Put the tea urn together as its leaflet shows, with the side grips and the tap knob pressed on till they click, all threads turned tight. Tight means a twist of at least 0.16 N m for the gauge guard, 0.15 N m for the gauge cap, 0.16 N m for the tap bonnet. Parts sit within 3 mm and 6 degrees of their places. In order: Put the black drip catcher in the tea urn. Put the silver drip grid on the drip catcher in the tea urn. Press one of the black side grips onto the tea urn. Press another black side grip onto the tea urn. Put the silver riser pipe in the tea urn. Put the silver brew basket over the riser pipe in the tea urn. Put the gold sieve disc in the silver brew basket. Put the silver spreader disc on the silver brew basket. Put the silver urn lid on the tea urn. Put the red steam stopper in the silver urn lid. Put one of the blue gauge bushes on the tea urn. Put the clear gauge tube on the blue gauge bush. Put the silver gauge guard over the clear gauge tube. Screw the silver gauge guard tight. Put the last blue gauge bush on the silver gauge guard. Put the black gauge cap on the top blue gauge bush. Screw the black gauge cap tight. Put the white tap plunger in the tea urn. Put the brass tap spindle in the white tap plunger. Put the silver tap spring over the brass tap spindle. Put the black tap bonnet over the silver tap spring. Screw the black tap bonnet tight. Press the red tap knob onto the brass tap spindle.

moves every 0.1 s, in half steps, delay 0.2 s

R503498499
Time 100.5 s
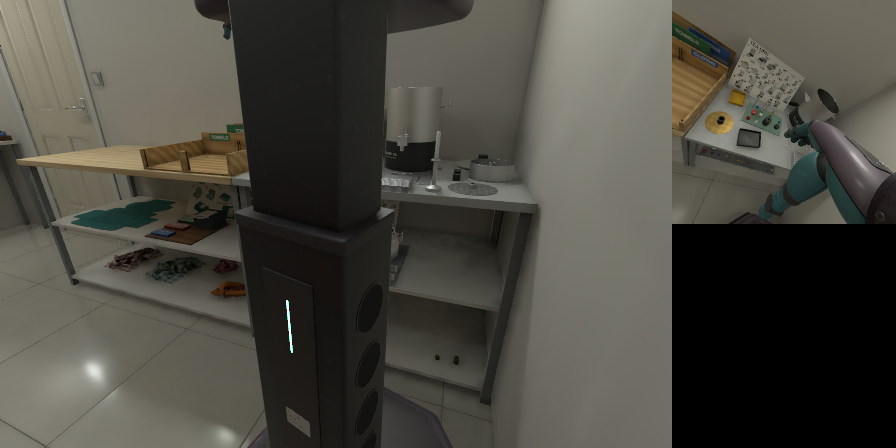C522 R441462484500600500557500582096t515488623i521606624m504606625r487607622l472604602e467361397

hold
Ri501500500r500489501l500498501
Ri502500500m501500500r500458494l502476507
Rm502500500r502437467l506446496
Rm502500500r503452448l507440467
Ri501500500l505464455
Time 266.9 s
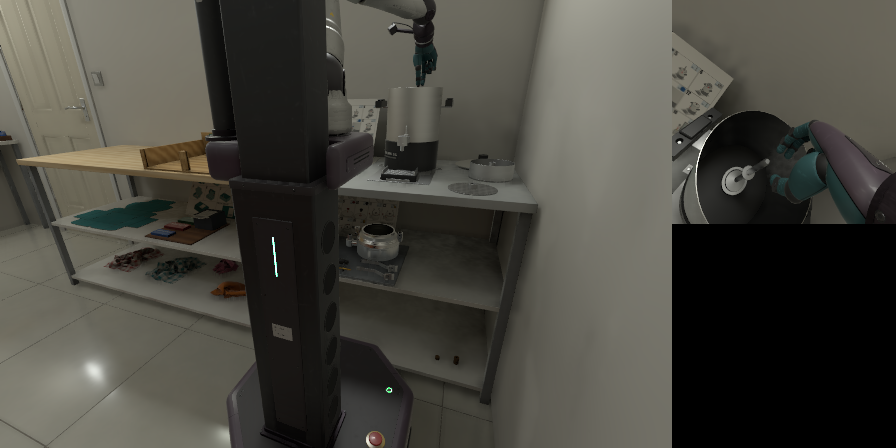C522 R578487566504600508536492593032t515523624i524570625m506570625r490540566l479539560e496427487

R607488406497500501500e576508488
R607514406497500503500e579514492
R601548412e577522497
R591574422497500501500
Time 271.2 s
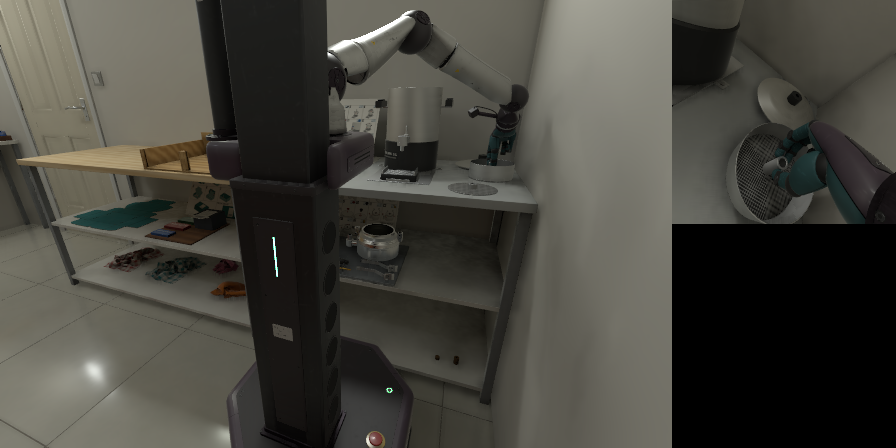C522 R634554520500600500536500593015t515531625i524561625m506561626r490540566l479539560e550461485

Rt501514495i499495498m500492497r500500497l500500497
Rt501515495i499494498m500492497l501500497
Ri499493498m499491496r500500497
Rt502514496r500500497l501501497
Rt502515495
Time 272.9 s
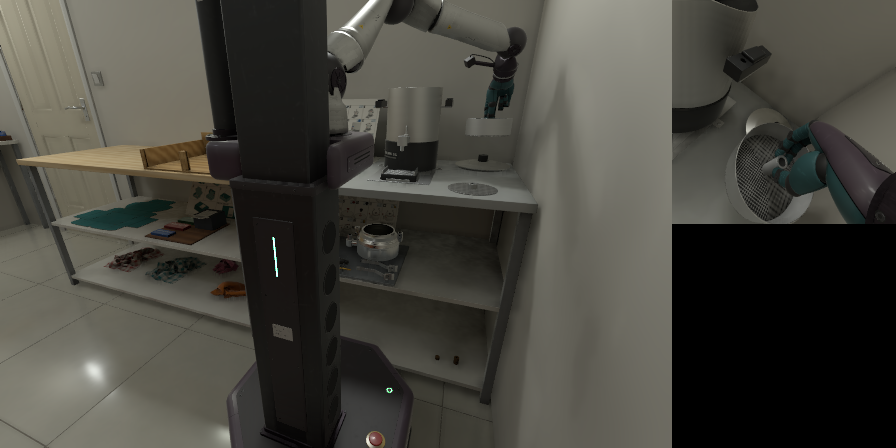C522 R627515525500600500536500593011t516534624i524562625m506559625r490542556l478541551e537443485

R463358527
R454364535
R439376547
R426392561501500498500
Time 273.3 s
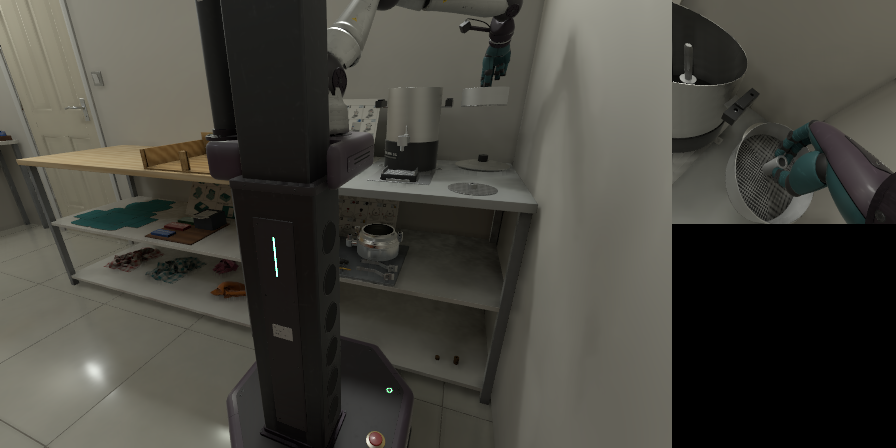C522 R622492529500600500536500593011t516534624i524562625m506559625r490543556l478541551e530436483

R411418573e432476512
R399446583
R391470589
R387486592
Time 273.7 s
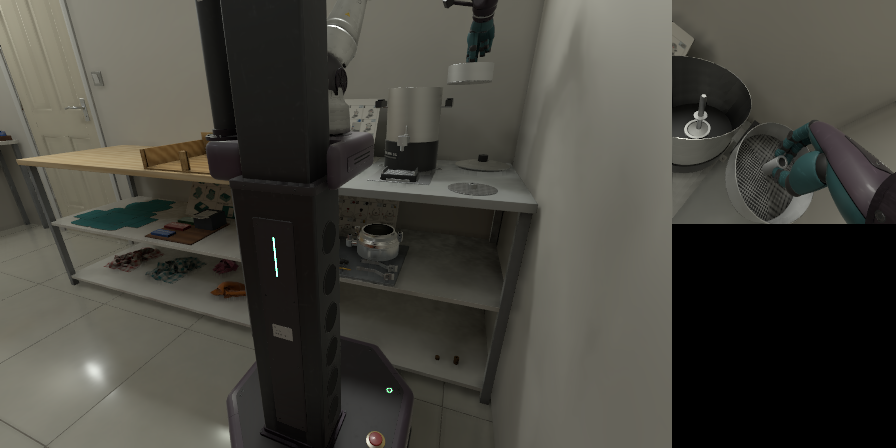C522 R610476540501600500536499593011t516534624i524562625m506559625r490543556l478541551e521430483

R387494592
R387496594500500500500e426502523
R390500591t499515495e430508524
R396506585e436512524
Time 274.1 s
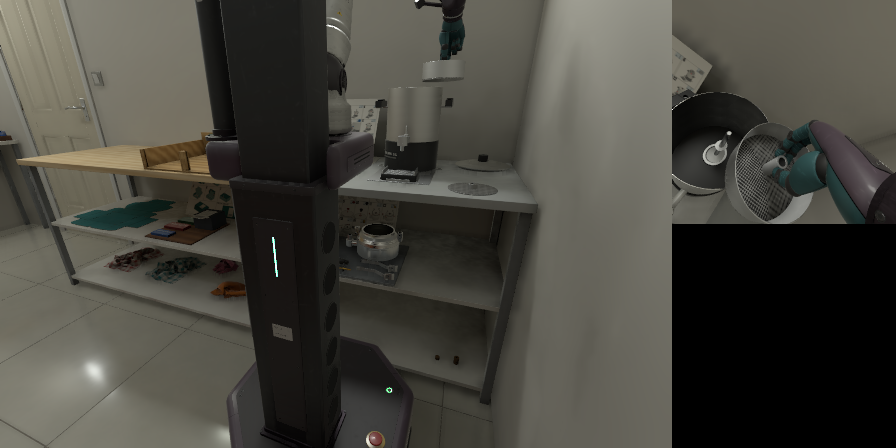C522 R592473555501600500536499593011t516534624i524562625m506559625r490543556l478541551e509428485

R417514567
R448526539
R475528517
R492520504
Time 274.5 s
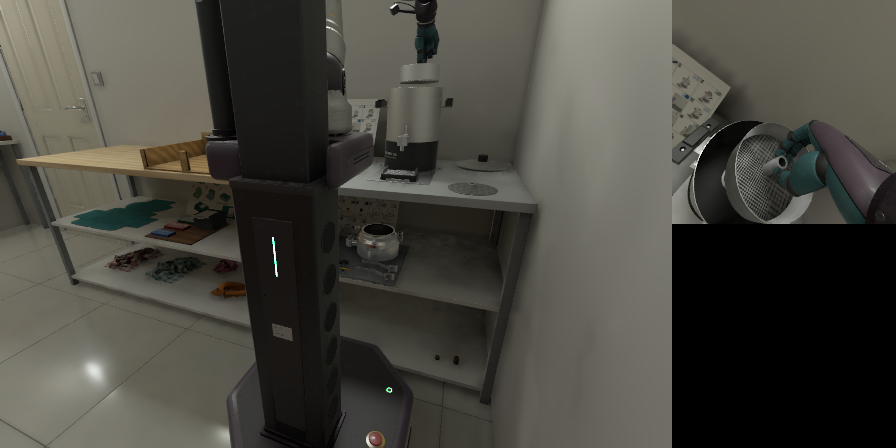C522 R576475568501600500536500593011t515534624i524561625m506559625r490543556l478541551e498429489

hold
hold
hold
hold
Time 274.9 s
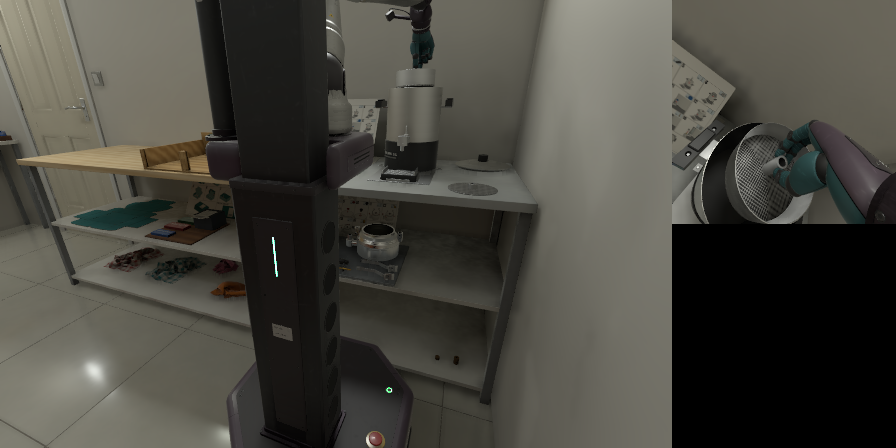C522 R574478570501600500536499593011t514534624i524561625m506559625r490543556l478541551e496430490

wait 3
R501498496
hold
R502498494
R501498496t502515495i498491497m500493497
R501498496
hold
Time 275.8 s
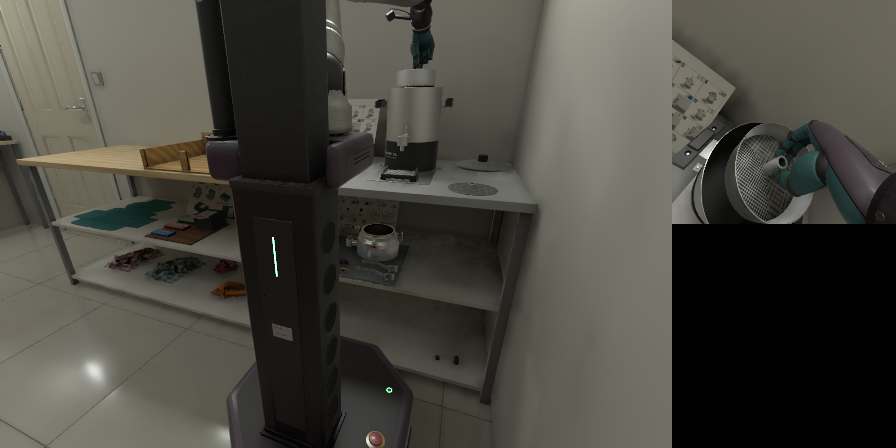C522 R574478570501600500536499593011t514534624i524561625m506559625r490543556l478541551e496430490

hold
R501508496503500499500
R502516494506500500500
R502524494
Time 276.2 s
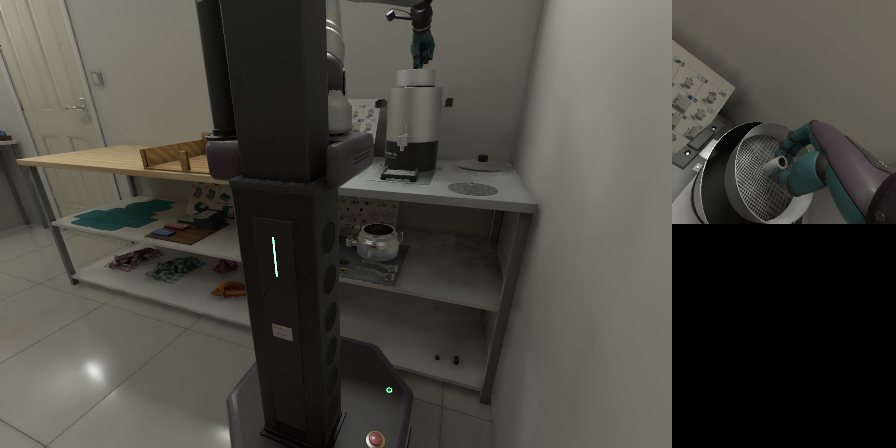C522 R574478570501600500536499593011t515534624i523561625m506559625r490543556l478541551e496430490

R501526496
R501538498
R501550498
R499562497e495514513
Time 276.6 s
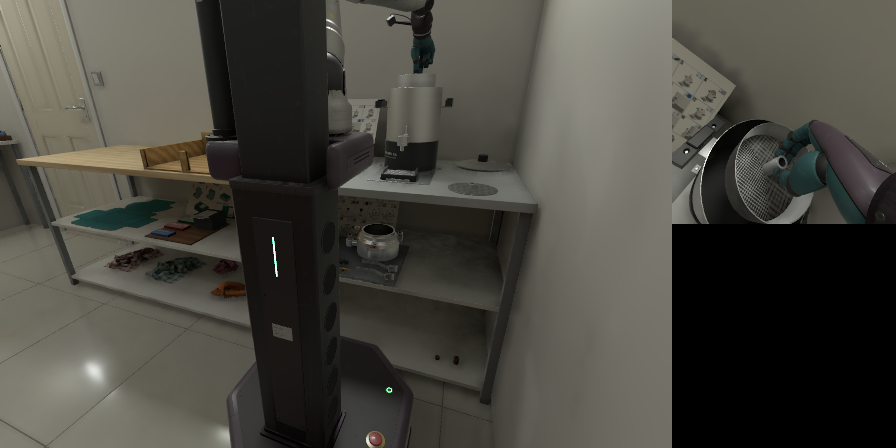C522 R575482569501600503536497593011t515534624i523561625m506559625r490543556l478541551e496429489

R499566497
R499568497
R499564497
R501552498
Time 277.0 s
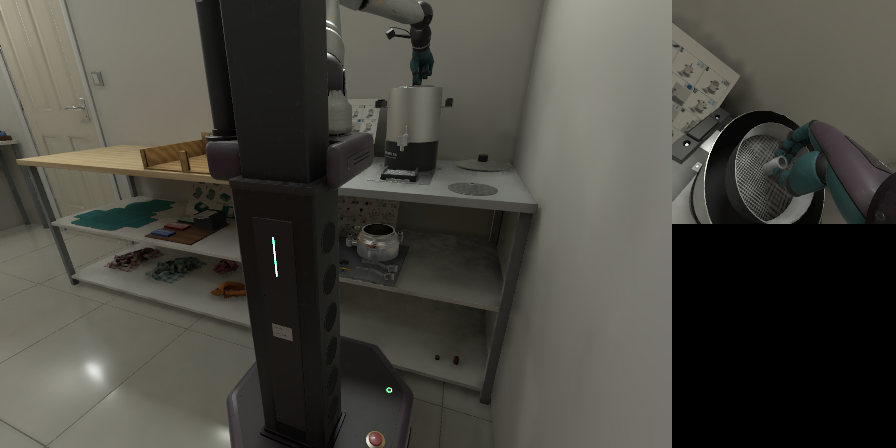C522 R574493569501600503536497593011t515534624i523561625m506559625r490543556l478541551e495431491

R501538498
R501522498
hold
hold
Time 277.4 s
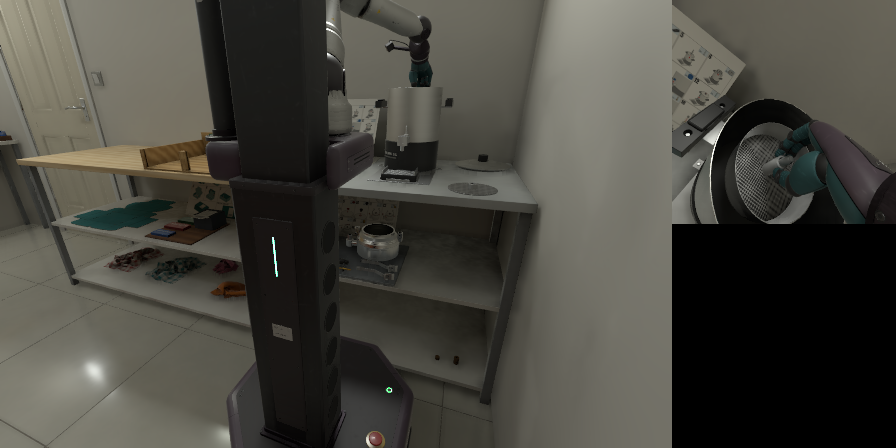C522 R574501570501600503536497593011t515534624i523561625m506559625r490543556l478541551e496432492

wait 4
Rt501507498i499495498m500497499
Rt501500500i500499500m500499500
Rt500498500i500502500m500502500
Rt500497500i500504500m500504500
Rt500491500i500510500m500512500r500499502l500499501
Rt500491500i500508500r500496503l500498505
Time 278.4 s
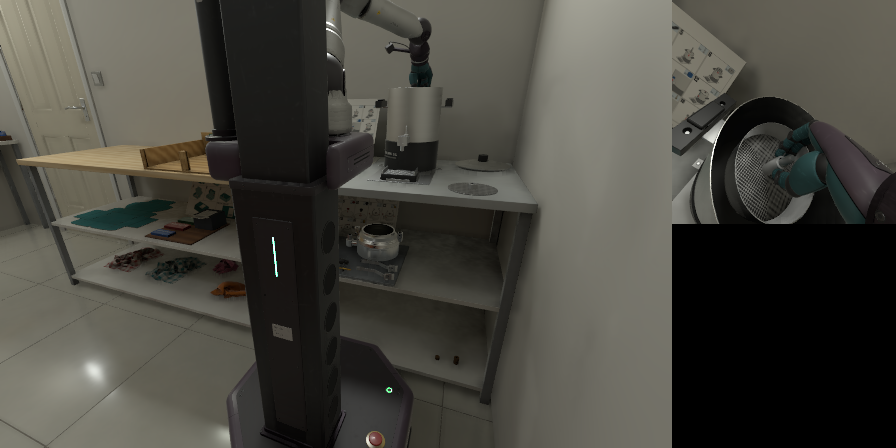C522 R575502570501600503536497593014t515532624i524562626m506560626r490543556l478541551e496433493

Rt500495500i500504500m500506500r500499505
Rr500499503
R501492496i500499500r500501505l501500502
R501482496
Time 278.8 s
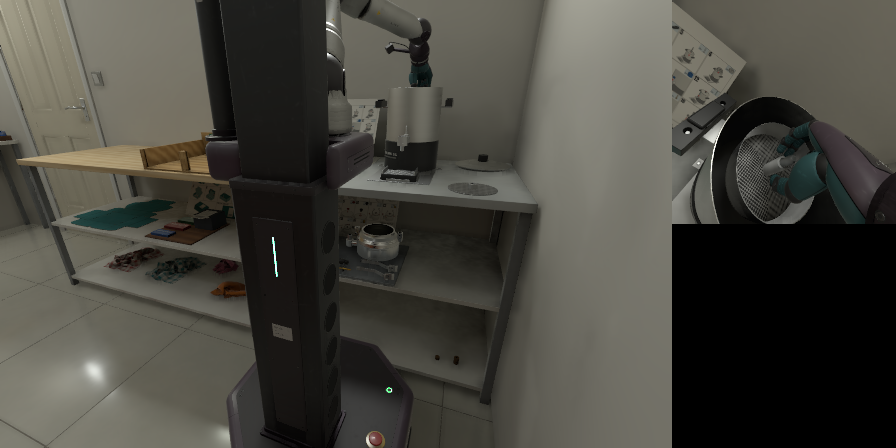C522 R574502570501600503536497593033t515523624i523571625m506571626r490540559l478539555e496433493

R501464496l500500502
R499448497r500500502l500500502
R499436497e494492494
R499432497r500499501l500500502e493494495
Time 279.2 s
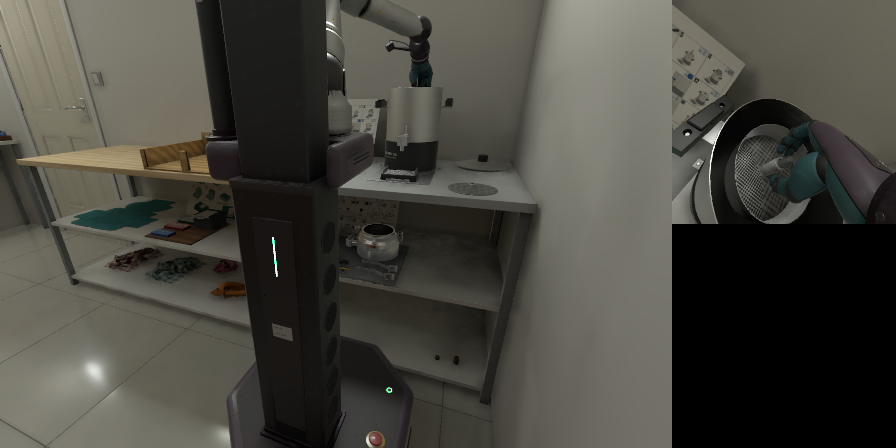C522 R574500569501600503536497593032t515523624i523570625m506571626r490541564l479539557e496432492

R501436498r500499501
R501448498
R501464498l501500500
hold
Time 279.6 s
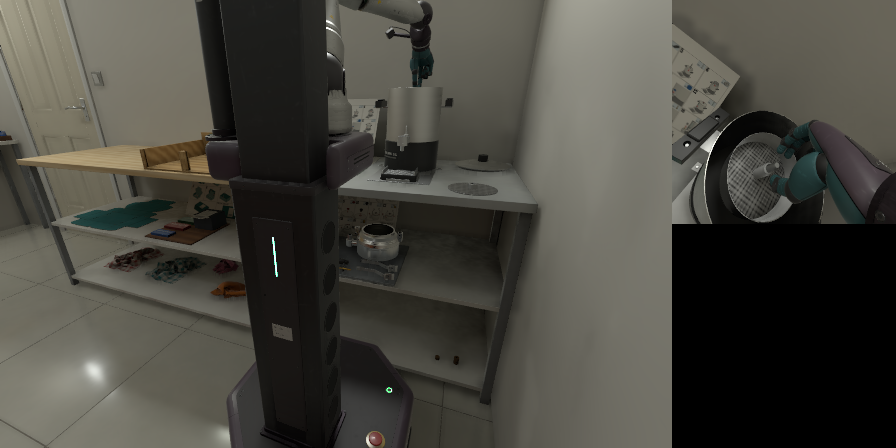C522 R574490569501600503536497593032t515523624i523570625m506571626r490540566l478539559e495430491

hold
hold
hold
hold
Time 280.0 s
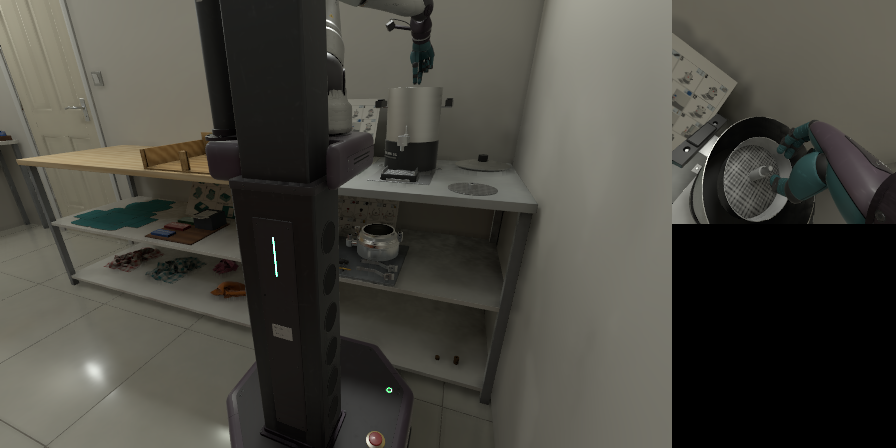C522 R574485570501600503536497593032t515523624i523570625m506571626r490540566l479539560e495430490

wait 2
R480496495t500495500i500505500m500505500
R458492492
R421488489
R395484487t500498500
R374482486e407466451
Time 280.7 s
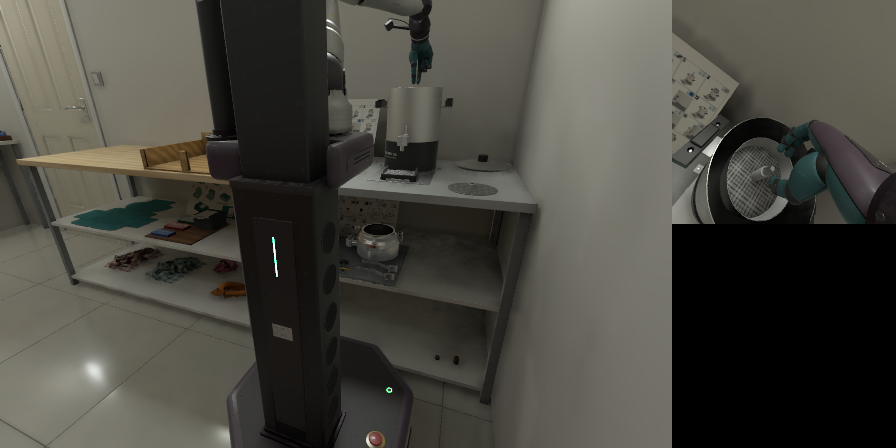C522 R572485569501600503536497593039t515520624i523574625m506575626r490540566l479539560e493429489

R364480482e403470445
R360482483
R358482482
R358482482497500501500
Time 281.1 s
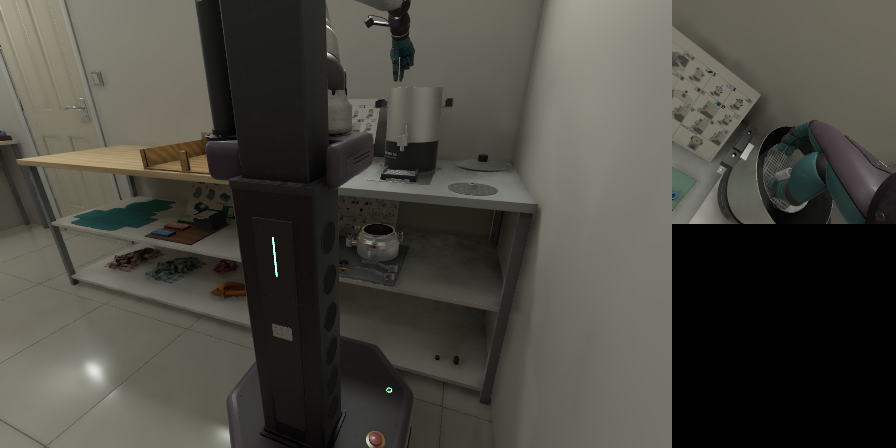C522 R553482567501600503536497593042t515518624i523575625m506576626r490540566l479539560e479423481

R358482482e419488434
R358490482e418496438
R358500482
R360516483
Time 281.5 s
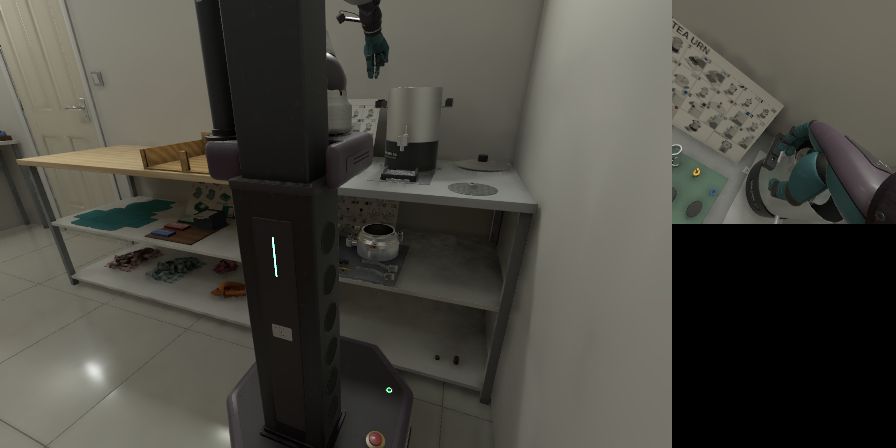C522 R530480565501600503536497593042t515518624i523575625m506576626r490540566l479539560e465419470

R362532484
R366550483497500501500
R372564483e425530465
R383578484e429536473
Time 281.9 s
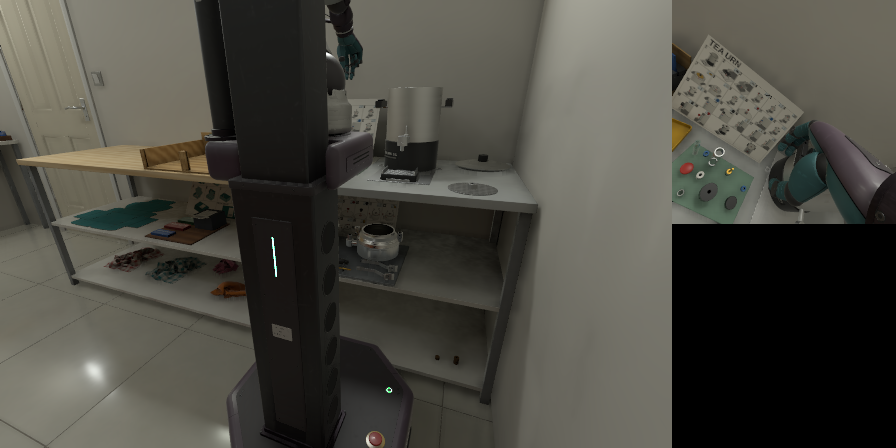C522 R506481562501600502536497593042t515518624i523575625m506576626r490540566l479539560e453420460

R388588486e431540478
R395594487e436542482
R396598487499500502500e439546485
R399600486e439550487
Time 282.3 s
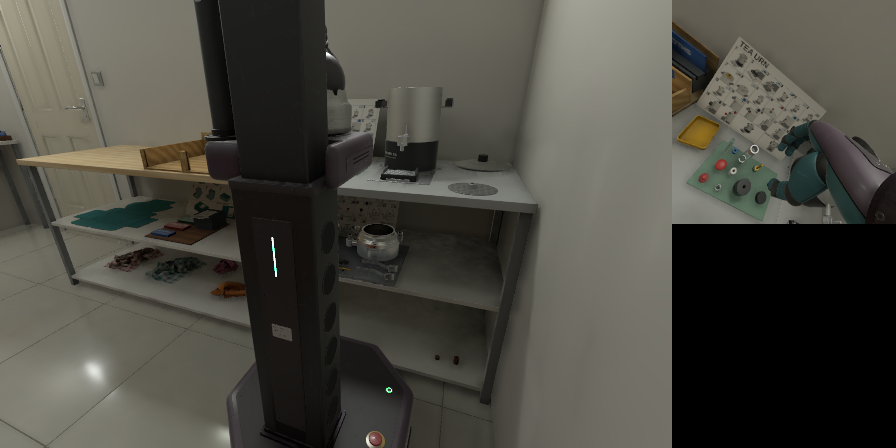C522 R486493560501600501536498593042t515518624i523575625m506576626r490540566l479539559e441425454

R399602486
R399602486
R399602486
R399602486
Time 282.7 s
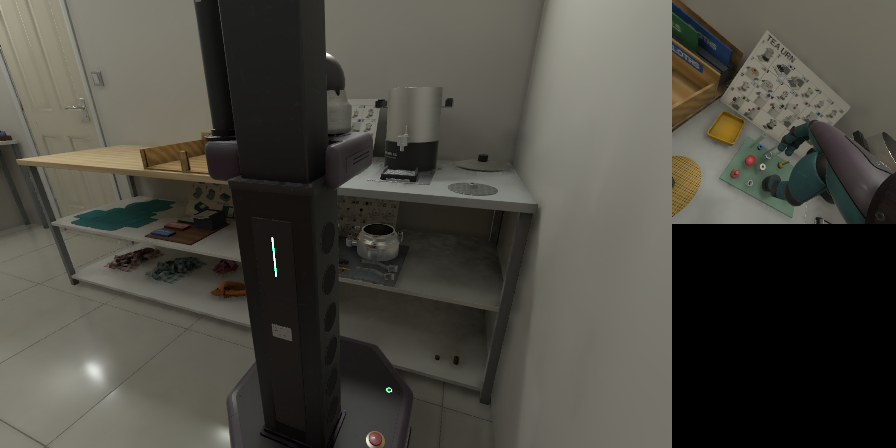C522 R469510558500600501536499593042t515518624i523575625m506576626r490540566l479539560e431433452

R399600486
R398600488497500501500e439584485
R398600488
R403598487
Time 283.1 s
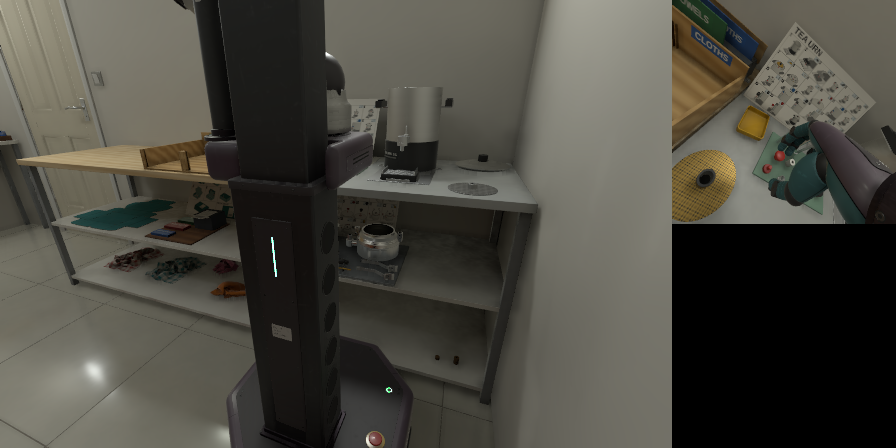C522 R452527556500600501536499593042t515518624i523575625m506576626r490540566l479539560e422443450

R415590489
R441576492
R468558495
R489536496
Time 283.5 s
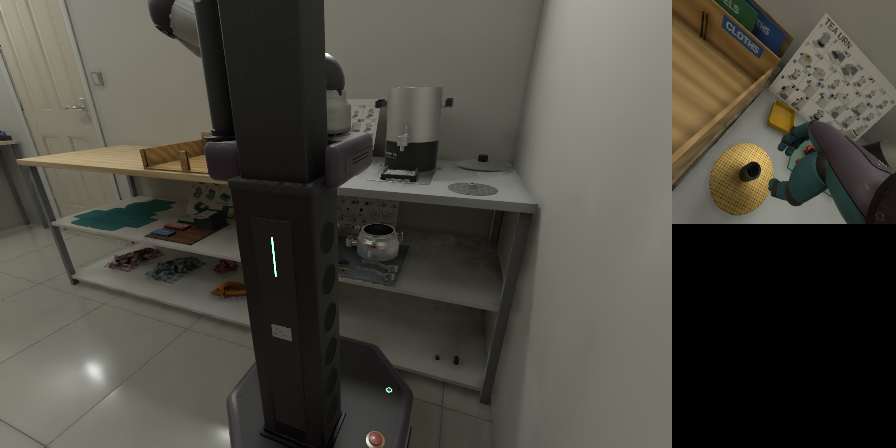C522 R436543555500600500536500593042t515518624i523575625m506576626r490540566l479539560e413457448

hold
hold
hold
hold
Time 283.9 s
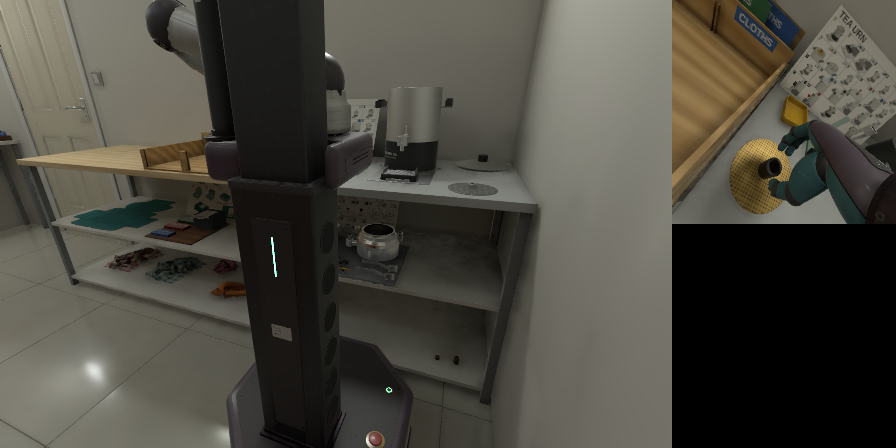C522 R432550554500600500536500593042t515518624i523575625m506576626r490540566l479539560e411462448

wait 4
R502498501
hold
hold
hold
R503508499
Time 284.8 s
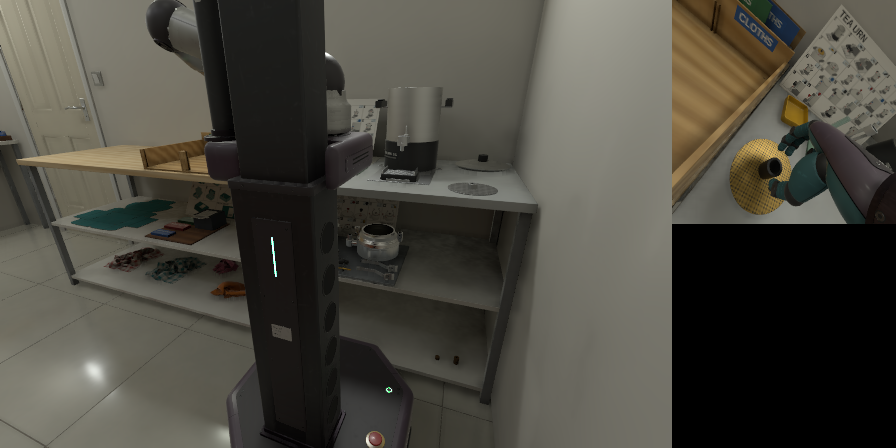C522 R432551554500600500536500593042t515518624i523575625m506576626r490540566l479539560e411462448

R504516499
R504526499
R504532499t500505500i500495500m500494499
R503532499
R501526498t500505500i500495500m500495500e494520504
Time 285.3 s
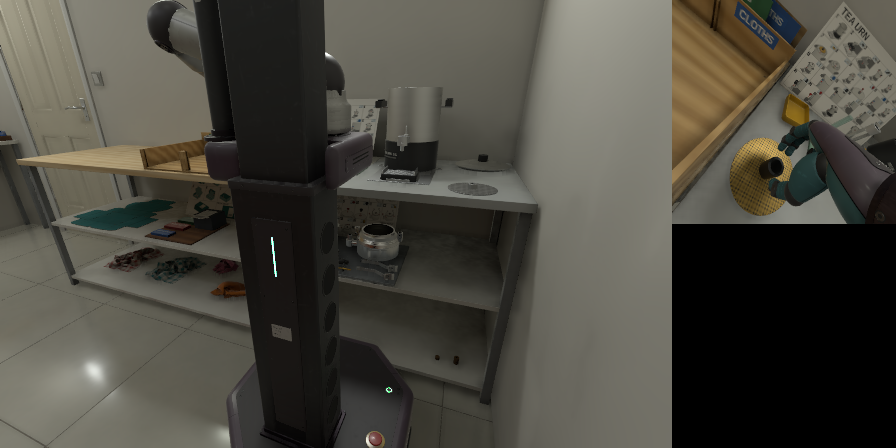C522 R432553554500600500536500593042t515518624i523575625m506576626r490540566l479539560e411463449

Rt500504500i500495500m500496500e494518500
Rt500504500i500495500m500495500
Rt500504500i500495500m500495500
Rt500499500i500499500m500498500
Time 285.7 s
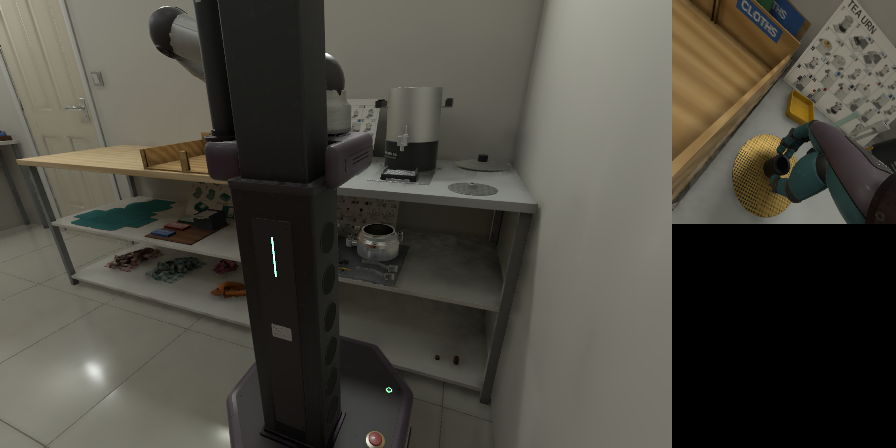C522 R433558555500600500536500593030t515524624i523569625m506569625r490540566l479539560e410465450

Rt500506499i500497499m500498499r500500499
Rt501514497i499495498m500496498r500500497l500500497
Rt502519495i499492498m500493497
Rt502517495r500500497
Rt502517495i499491498m499491497r500500497l501501498
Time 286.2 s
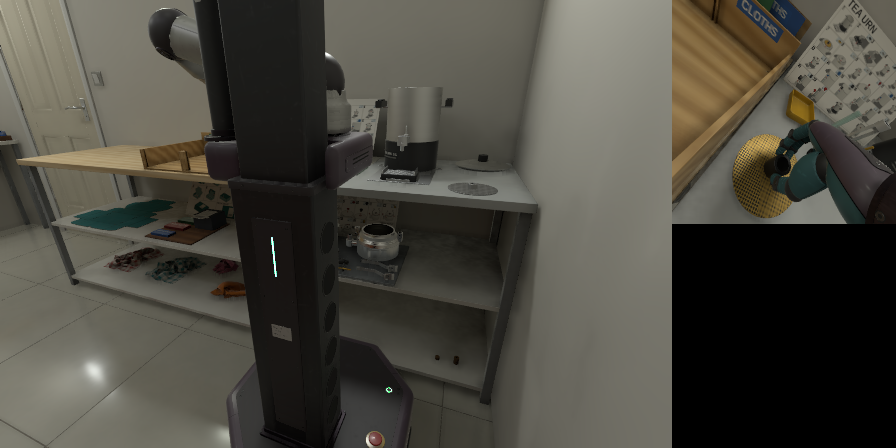C522 R432558554500600500536500593025t515526624i524566625m506566625r490540565l479539559e410466450

Ri499490497l501501498
Rr500500497l500500498
Rl500500498
R503488499t501517495m500492497r500500497l500500498
